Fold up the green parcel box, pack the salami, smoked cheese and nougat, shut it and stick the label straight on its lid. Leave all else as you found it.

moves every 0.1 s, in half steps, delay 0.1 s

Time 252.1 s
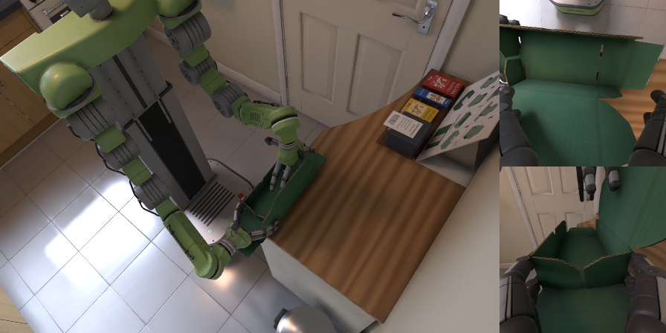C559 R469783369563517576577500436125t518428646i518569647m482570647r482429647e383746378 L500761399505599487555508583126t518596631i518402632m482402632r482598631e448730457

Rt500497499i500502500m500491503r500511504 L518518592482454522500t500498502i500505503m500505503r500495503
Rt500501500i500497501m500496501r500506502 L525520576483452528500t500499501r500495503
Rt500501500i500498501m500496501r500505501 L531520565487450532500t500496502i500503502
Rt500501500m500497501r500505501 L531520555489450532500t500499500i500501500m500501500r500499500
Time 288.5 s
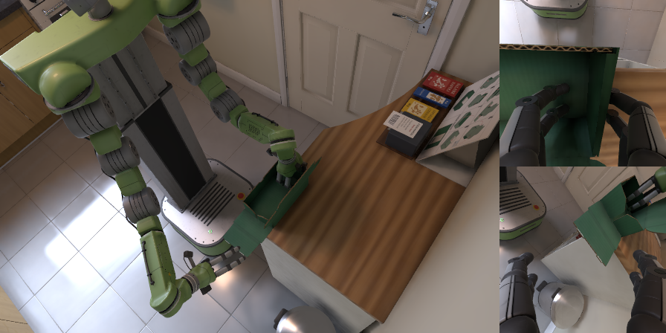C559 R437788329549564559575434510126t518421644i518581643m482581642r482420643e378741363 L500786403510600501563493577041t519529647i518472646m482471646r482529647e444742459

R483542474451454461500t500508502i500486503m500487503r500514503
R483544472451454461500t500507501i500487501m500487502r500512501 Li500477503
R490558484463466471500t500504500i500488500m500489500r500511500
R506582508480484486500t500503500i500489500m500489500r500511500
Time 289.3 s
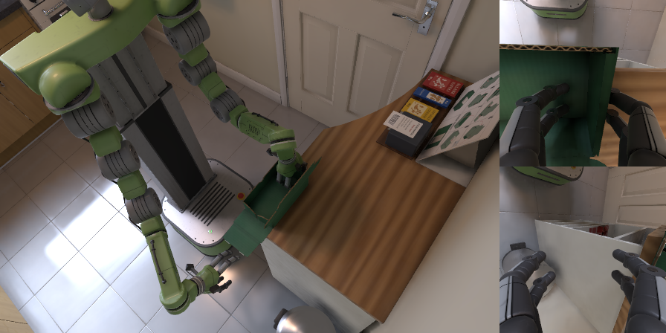C559 R438809330550570551539429559096t518439647i518551647m482553647r482448647e378747365 L500786403510600501563493577041t519529647i518472647m482471646r482529647e444742459

R516420520t500509500i500488500m500489500r500511500e496516518 Le494500504
R516430520500500502500t500509500i500488500m500488500r500511500e500508518 Li500476503
R520442522t500509500i500488500m500488500r500512500e504502514
R520446524500498502500t500510500i500495500m500495500r500505500e504500512 Li500475502
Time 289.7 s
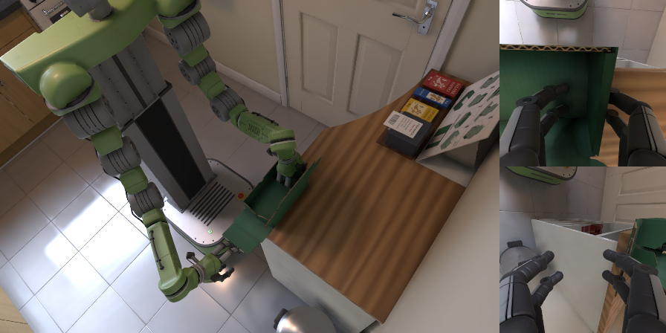C559 R442794334550571549540431560070t518451647i518536647m482537647r482461647e377750372 L500786403510599501563493577041t519529647i518472647m482471646r482529647e444741459

R529440535t500510500i500496500m500496500r500505500e508498516
R543430553498500504500t500510500i500499500m500498500r500504500 Li500474502
R551432563498500504500t500507500m500499500r500501500
R553446565498500504500t500507498i500489497m500487497r500514497 Li500474502
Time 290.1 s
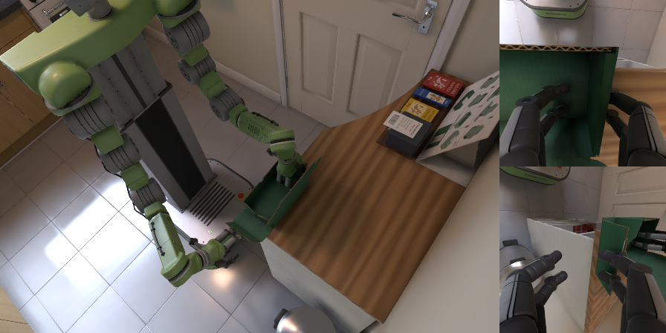C559 R448781342549573548541432561052t518463647i518530647m482531647r482467647e378750376 L500786403510599501563493577041t519529647i518472646m482471646r482529647e444740459

R551462563498500504500t500516496i500476493m500475493r500527492
R547476559498500502500t500522494i500470489m500469489r500533488
R543480557498500504500t500500501i500512503m500510502r500491502 Li500475503
R539480559502500508500i500526507
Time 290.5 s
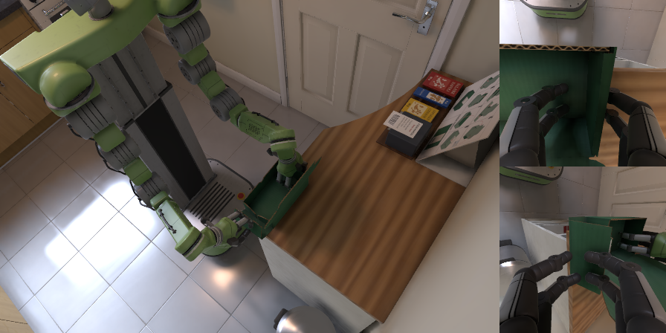C559 R458773355547575546542435563008t518481643i518506639m482507639r482493639e381750381 L500786404510599501563493577043t519529647i518471646m482471646r482529647e444740459

R533484553i500535509
R527500541504500500500i500526503
R523512530i500505500
R523514526i500495499
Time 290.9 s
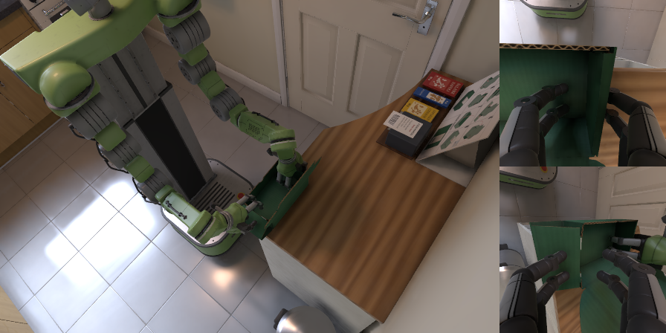C559 R465771365545576547545436562055t519469646i518540648m482530646r482470647e383750384 L500786404510599501563493577042t519529647i518471646m482471646r482529647e444740459

R522518524496500504500t500499501i500491499
R514512514482502512500i500493499
R506510508472504515500
R504510508468504517500
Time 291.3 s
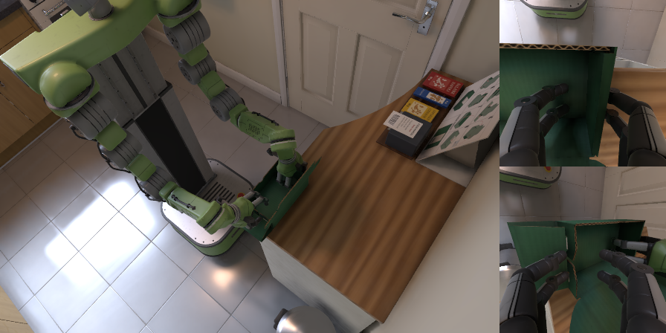C559 R468774369540582540548444567047t519469647i518532647m482531646r482469647e385750386 L500786404510600501563493577042t519529647i518471646m482471646r482529647e444740459

R506512508468502521500
R506512506470504523500
R506510502478504518500
R502506500490502508500
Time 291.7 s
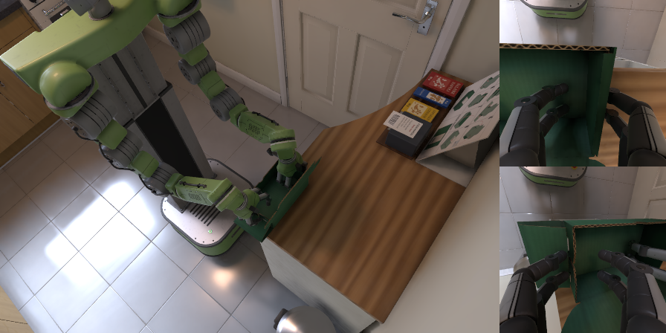C559 R469777370527594519557468576046t519469647i518531646m482531646r482469647e389749390 L500786404510599501563493577043t519529647i518471646m482471646r482529647e444740459

R500502500 Li500476503
hold
hold
hold
hold
